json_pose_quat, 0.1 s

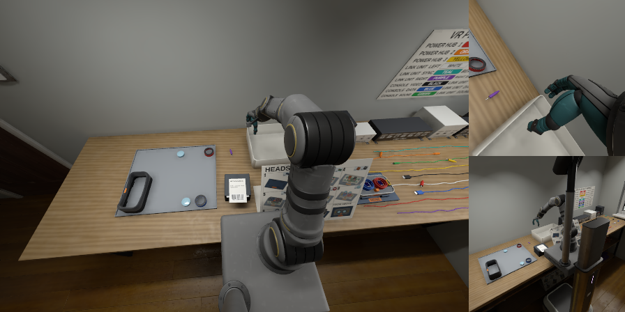R 550 21 1000, 1 -1 -100, 97 23 1, 62, tips 13 2 104, 18 77 105, 4 76 105. Base. Head -5 55. Camera 12 152 1542, 57 -5 -82, -9 -100 0
{"arm": {"position": [0.550, 0.021, 1.000], "rotation": [0.005, 0.619, 0.785, -0.001], "gripper": 0.062, "thumb": [0.013, 0.002, 0.104], "index": [0.018, 0.077, 0.105], "middle": [0.004, 0.076, 0.105]}, "base": [0.000, 0.000, 0.000], "head": [-0.089, 0.960]}

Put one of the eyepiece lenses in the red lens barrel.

{"arm": {"position": [0.520, 0.105, 1.000], "rotation": [0.000, 0.574, 0.819, 0.001], "thumb": [0.013, 0.001, 0.104]}}
